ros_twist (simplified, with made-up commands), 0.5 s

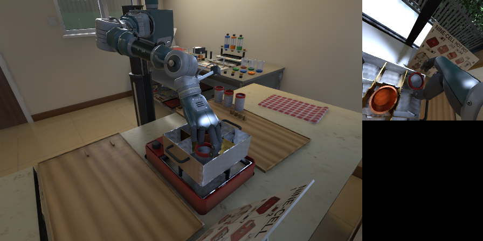R 651 -536 954, -1 3 -100, 86 -50 -3, 68, tips 15 5 124, 24 88 125, 7 88 125, -10 40 64, -21 39 59. Base. Camera 831 -929 1277, -47 72 -50, 84 54 -2

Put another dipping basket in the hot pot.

twist: {linear: {x: -0.056, y: 0.173, z: 0.064}, angular: {x: 0.00, y: -0.01, z: 0.18}}
gripper: {position: 0.066}
thumb: {thumb_x: 0.000, thumb_y: 0.000, thumb_z: 0.000}
index: {index_x: 0.000, index_y: -0.003, index_z: 0.000}
middle: {middle_x: 0.000, middle_y: -0.001, middle_z: 0.000}
ring: {ring_x: 0.000, ring_y: 0.000, ring_z: 0.000}
little: {little_x: 0.000, little_y: 0.000, little_z: 0.000}
cmd_vel: {linear: {x: 0.000, y: 0.000}, angular: {z: 0.000}}
